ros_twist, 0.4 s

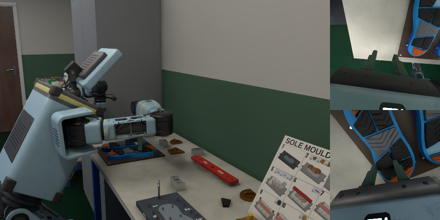R 438 -75 50, -1 1 -100, 43 90 0, 46. L 362 250 124, 0 0 -100, -28 -96 0, 44. Base. Camera -315 -1472 584, 53 82 -21, 84 -55 -1

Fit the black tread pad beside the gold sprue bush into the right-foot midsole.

right_twist: {linear: {x: 0.000, y: 0.001, z: -0.015}, angular: {x: 0.00, y: 0.00, z: 0.00}}
right_gripper: {position: 0.041}
left_twist: {linear: {x: 0.000, y: 0.000, z: 0.000}, angular: {x: 0.00, y: 0.00, z: 0.00}}
left_gripper: {position: 0.044}
cmd_vel: {linear: {x: 0.000, y: 0.000}, angular: {z: 0.000}}
